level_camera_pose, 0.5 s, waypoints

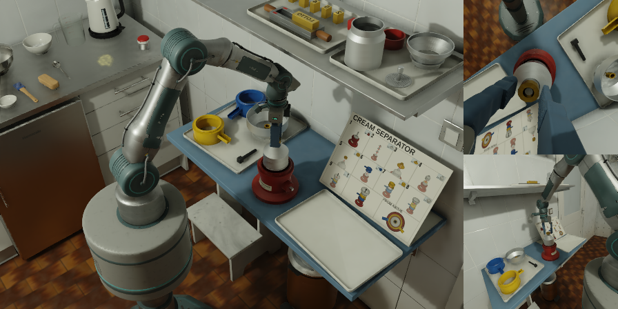R 109 1208 1440, 0 100 0, 18 0 98, 43. Base. Camera 1449, -3 67 74, 100 4 0
R527802610500600500518500598043 B500500500

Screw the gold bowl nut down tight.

R522802608500600500418500557043 B501500500
